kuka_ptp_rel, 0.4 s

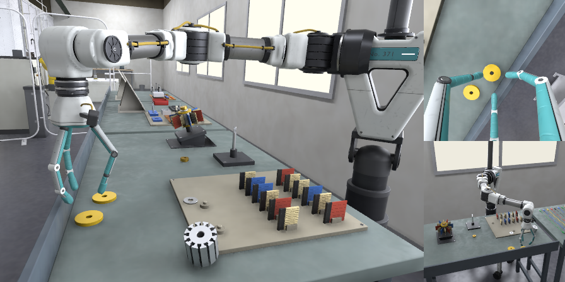R joints 96 53 -100 68 94 -85 55, 657 -506 911, -1 0 -100, 76 -65 0, 61, tips 0 -37 200, 32 19 200, -32 18 200. Torso joints 340. Base. Camera 988 27 1179, -82 -52 -25, -54 84 4

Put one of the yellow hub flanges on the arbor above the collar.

PTP_REL {A1 -1.50, A2 -0.23, A3 0.14, A4 -0.41, A5 -0.35, A6 1.28, A7 -0.12}
